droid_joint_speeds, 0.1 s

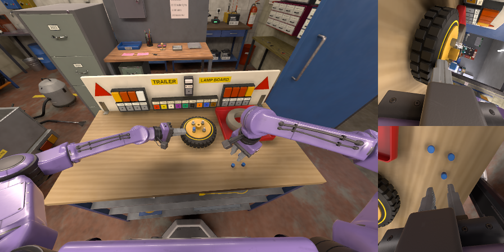R joints 109 65 76 130 -49 -105 155, 388 -207 95, 1 1 -100, -84 -54 -1, 26. L joints 79 52 82 108 -50 -13 42, 541 24 67, 37 -85 -36, 15 -33 93, 0. Torso joints 734. Base. Head -1 48. Camera 127 -2 569, 67 -1 -74, -1 -100 0

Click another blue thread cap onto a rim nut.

[-0.53, 0.03, 0.01, 0.01, -0.61, 0.30, -0.09, 0.71, 0.02, 0.00, -0.02, 0.01, -0.02, 0.02, 0.01, 1.00, 0.003, 0.000, 0.000, 0.00, 0.00, 0.00]
